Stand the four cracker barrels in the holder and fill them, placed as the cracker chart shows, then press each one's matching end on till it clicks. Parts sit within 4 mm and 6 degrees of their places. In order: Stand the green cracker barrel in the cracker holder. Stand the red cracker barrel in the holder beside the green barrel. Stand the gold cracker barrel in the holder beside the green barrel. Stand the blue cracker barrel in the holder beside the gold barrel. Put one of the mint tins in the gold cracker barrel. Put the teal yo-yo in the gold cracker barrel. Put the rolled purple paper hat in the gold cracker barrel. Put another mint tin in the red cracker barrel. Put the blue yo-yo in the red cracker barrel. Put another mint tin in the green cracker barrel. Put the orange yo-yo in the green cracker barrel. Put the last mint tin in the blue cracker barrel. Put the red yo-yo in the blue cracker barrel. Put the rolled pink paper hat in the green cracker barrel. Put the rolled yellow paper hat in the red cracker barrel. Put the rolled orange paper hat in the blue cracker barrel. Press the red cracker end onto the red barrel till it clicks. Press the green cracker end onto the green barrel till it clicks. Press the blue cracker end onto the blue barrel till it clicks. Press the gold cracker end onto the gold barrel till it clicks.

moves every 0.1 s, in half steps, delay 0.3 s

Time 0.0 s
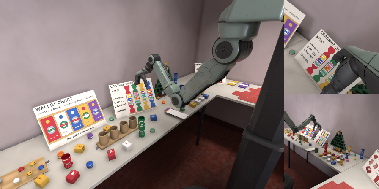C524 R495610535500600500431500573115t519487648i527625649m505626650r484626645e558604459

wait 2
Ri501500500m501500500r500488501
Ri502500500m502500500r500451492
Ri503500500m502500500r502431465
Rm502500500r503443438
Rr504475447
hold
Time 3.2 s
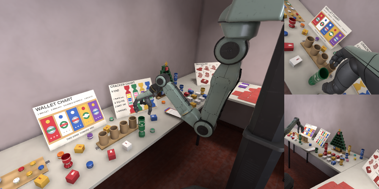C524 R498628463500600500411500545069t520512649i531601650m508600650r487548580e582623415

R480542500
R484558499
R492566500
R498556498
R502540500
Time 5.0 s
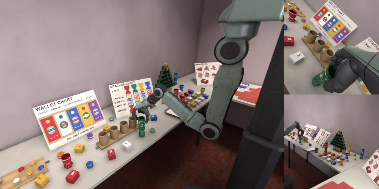C524 R494645463500600500410500545054t520519649i530593650m508592650r487548580e588624410

Rt500504500i500494500m500495500
Rt499504500i500494500m500495500
Rt500501500i500499500m500499500
Rt500505499i500498499m500499499r500500499
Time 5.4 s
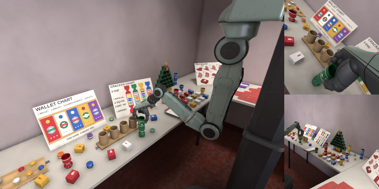C524 R494645463500600500410500545043t520523649i530586650m508586650r487548580e588624410

Rt501509499i500497499m500498499r500500497
R500498500t501511498i499495499m500496499r500500496
R500478500r500500496
R498456500t501511498i499493499m500494499r500500496
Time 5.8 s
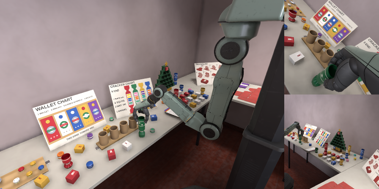C524 R494645463500600500410500545041t520524649i531584650m508585650r487548579e588624410

R492432502498500500500m500494498r500500497
R484416501r500500497
R467412500496500501500r500501497
R449416500493500504500
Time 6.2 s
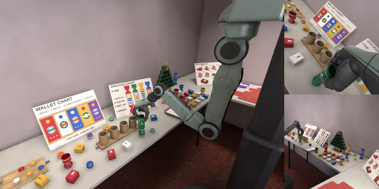C524 R494639463500600500410500545039t520525649i530584650m508584650r487548574e584624413

R431430502491500504500r500501497
R419446502489500504500
R409464502487500505500
R405478503487500507500m500495499r500502499
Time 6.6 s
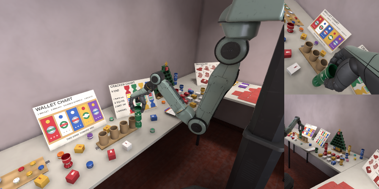C524 R485620463497600497411499545039t520525649i531584650m508583650r487549570e568620423

R404492501487500507500
R409504502489500508500
R425518503491500508500
R445528501493502505500
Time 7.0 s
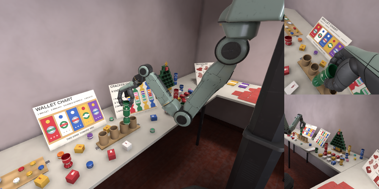C524 R465613464494599487411501545039t520525649i531584650m508584650r487551568e552613431

R469532500
R488530500499500504500
R498520500
hold
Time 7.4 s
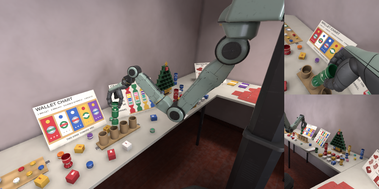C524 R450617464492598480411501545039t520525649i531584650m508584650r487552568e547611432

hold
hold
R502510500502502502500
R504516499503502504500
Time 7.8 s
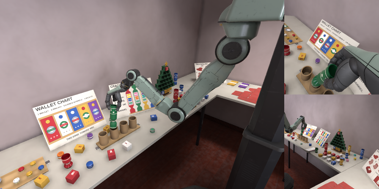C524 R449621464490598480411500545039t520525649i531584650m508584650r487552568e548612431

R504512501
R504504507
R504502511
R504502511
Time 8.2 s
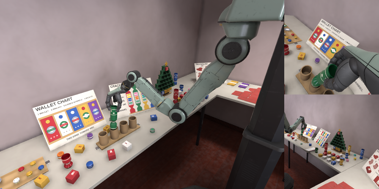C524 R449623464489598481411498545039t520525649i531584650m508584650r487552568e550613430

R502502502504500499500
R498502492507500496500
R492502481515500493500
R487504474518500490500
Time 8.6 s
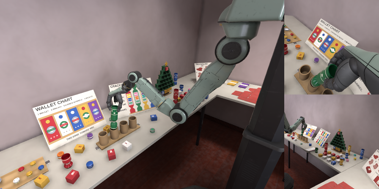C524 R450624466488598482411498546039t520525649i531584650m508584650r487552568e551613430

R484508469520500490500
R484512469520500490500
R490508480513500493500
hold
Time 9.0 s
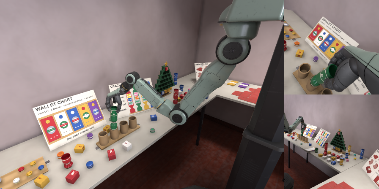C524 R448624462494600493411498545039t520525649i531584650m508584650r487552568e548613426

hold
hold
R499516496500498500500
R498532492502498500500
